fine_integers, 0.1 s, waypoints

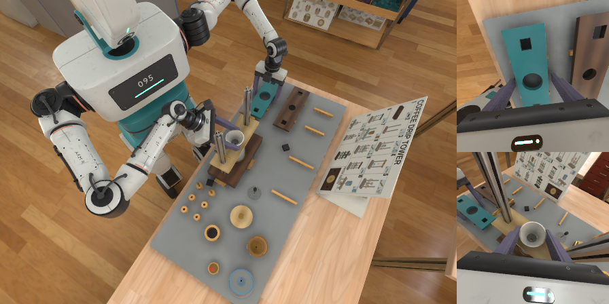R 358 154 197, 45 54 -72, 77 -64 1, 67. L 213 457 37, 5 -16 -99, 94 34 0, 98. Base. Camera 668 -91 970, -34 23 -91, 64 77 -5
35776,15442,19748,-23958,-11298,-9806,6660,21281,45743,3691,17198,24580,-1529,9818,0,0,0

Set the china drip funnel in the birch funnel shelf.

35842,15368,19148,-23963,-11286,-9807,5667,21268,45729,3728,17189,24582,-1524,9818,-1,-1,-6
